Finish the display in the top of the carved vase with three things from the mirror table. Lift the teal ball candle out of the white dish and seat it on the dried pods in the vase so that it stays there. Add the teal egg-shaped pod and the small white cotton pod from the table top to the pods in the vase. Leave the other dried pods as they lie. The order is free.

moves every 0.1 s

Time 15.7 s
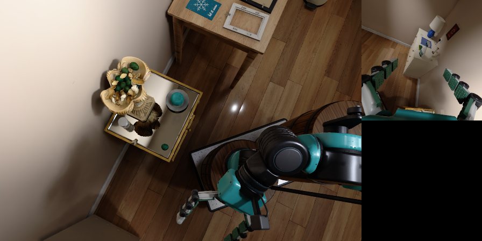C578 R517639214447550432416472546116

R501499500
R499507504
R496520509501499499494
R493533514501499497500
R492541518501499497490
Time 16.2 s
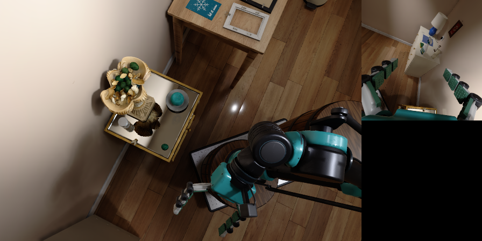C578 R515650219449551431414474544116

R491546520502499497500
R490548520503499496486
R490547520503499496500
R491547521503499496496
R491548521503500496500
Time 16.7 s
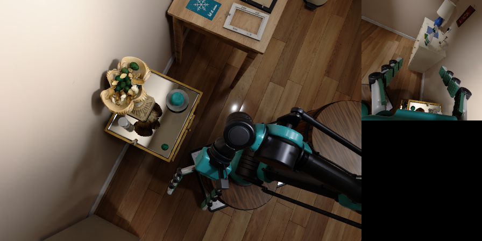C578 R509677230453557432412477541097

R490548521502500496496
R490547521502499496500
R490547520503499496496
R490547520503499496500
R491547521503499496495
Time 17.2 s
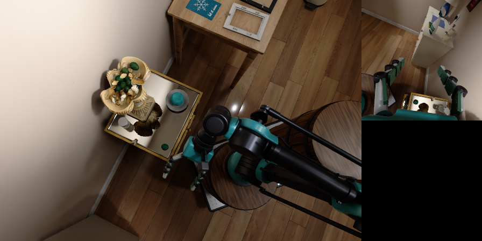C578 R503705241459561433410482539088

R491547521503499496500
R491548520503499496496
R491548520503499496500
R490547521503499497496
R490547521503499496500
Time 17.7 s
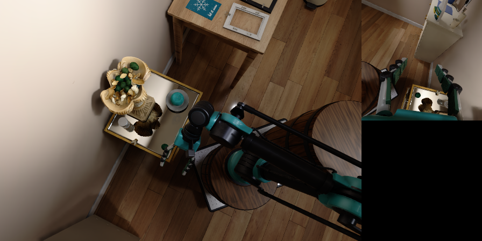C578 R498732253464566434408487536078

R490547521502499496495
R491547520502499496500
R491547520503499496496
R491546520503499496500
R491547521503499496496
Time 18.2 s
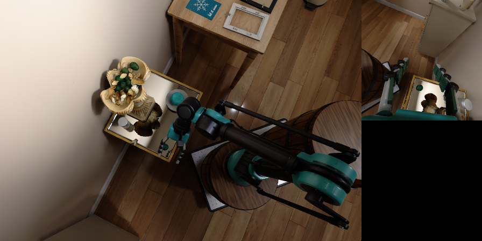C578 R492759264470570435406492534068

R491547521503499496500
R490547521503499497495
R490547520503499497500
R491546520503498496496
R491545520503498496500
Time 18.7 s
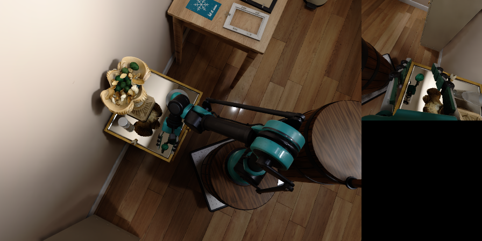C578 R487786276476574437405496532057

R491544519502499496500
R493537515502499497500
R495527512502499497500
R498515507
hold
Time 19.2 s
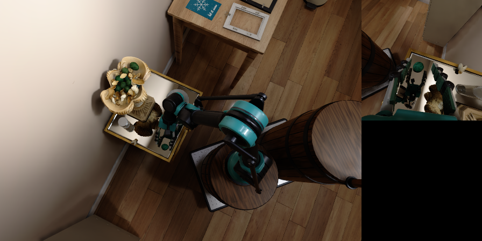C578 R483802282481576438405500530057

hold
hold
hold
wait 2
R501497499
hold
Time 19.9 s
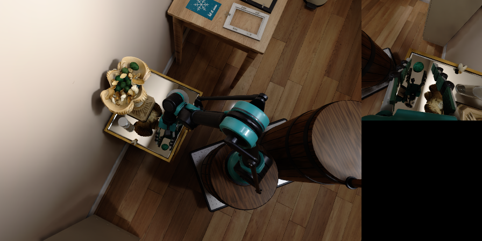C578 R484802282481576439405500530057

hold
R501500500
R504507501
R506515501
R503518498
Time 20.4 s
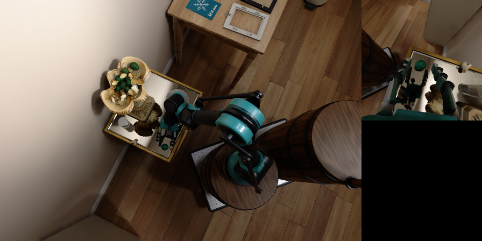C578 R485807283480576438405500531057

R500518494
R499517493
R499513495
R500506497
hold
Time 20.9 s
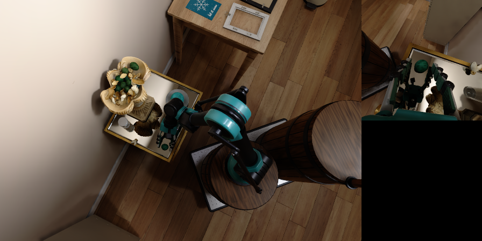C578 R484814280480576438405500530057

hold
R501499500500500500476
hold
hold
hold
hold
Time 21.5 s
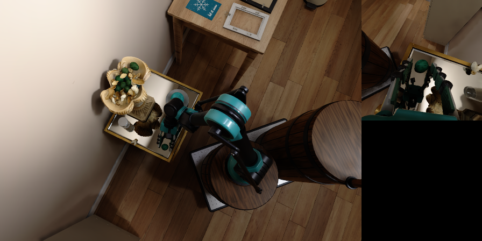C578 R484814280481576438405500530047

hold
hold
hold
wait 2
R500485499500504501500
R499469500500508502500
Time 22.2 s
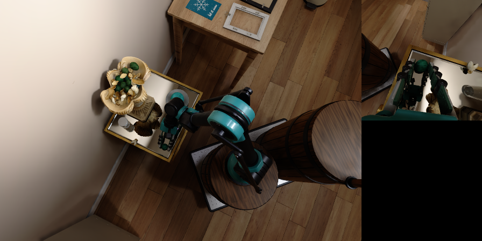C578 R484810280478576439406500534036

R498457501499511502500
R495450503498514502500
R491447504499515503500
R489447505499515504500
R488447506498515504500
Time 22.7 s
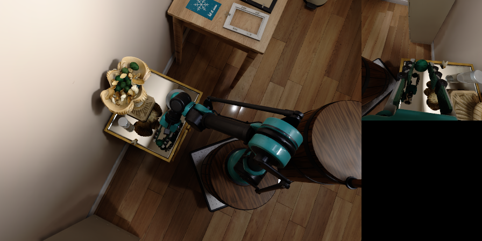C578 R480783283460574446418497557036

R487447507498515503500
R487447507498515503500
R487447506498515504500
R487447507498515504500
R487447507499515504500
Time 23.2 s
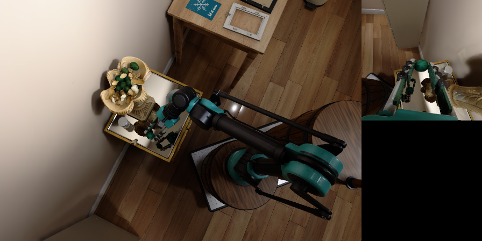C578 R472754287443570457437496577036

R487447508499515504500
R487448508498515504500
R485448510498516504500
R484449513498517504500
R483453517498518505500
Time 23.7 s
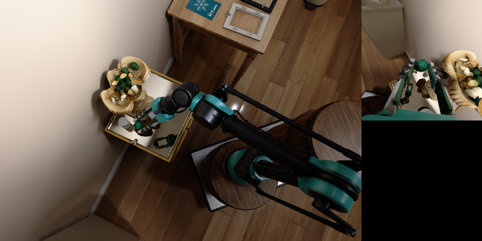C578 R464727294430566474462496593036

R481457520498518505500
R480463523498518504500
R478469527499518504500
R477478531499518505500
R477487535498518504500
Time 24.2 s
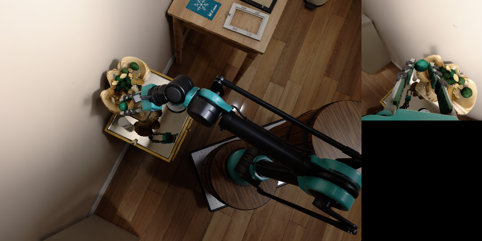C578 R452711308421561498495497600036

R476496538498518504500
R476504539499516504500
R482508532500512503500
R489507522500509502500
R495504511
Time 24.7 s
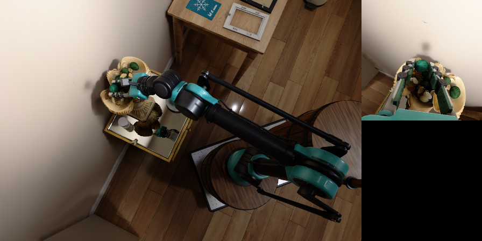C578 R442714325419557515518500598036

hold
hold
R501498499
R501500499
R501507499
R500514500
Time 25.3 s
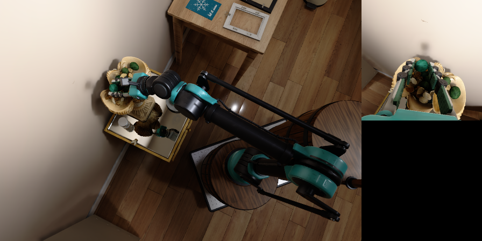C578 R442716325419557515518500598036

R500517500
R501518500500501500500
R501517500
R501514499
R501508499
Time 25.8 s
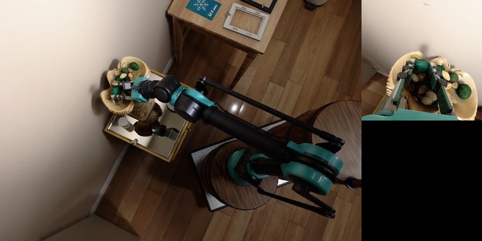C578 R442726325419557516519500598036

hold
hold
hold
hold
R501498499500500500508
hold
